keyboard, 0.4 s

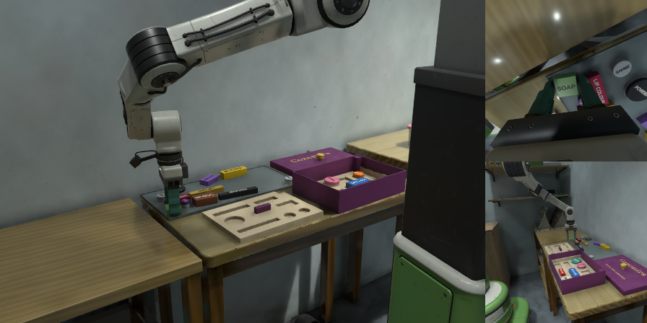R -202 506 1161, 0 100 -1, -31 0 95, 49. Base. Camera 535, -1 31 95, 100 2 0

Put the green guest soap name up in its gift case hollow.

> x13
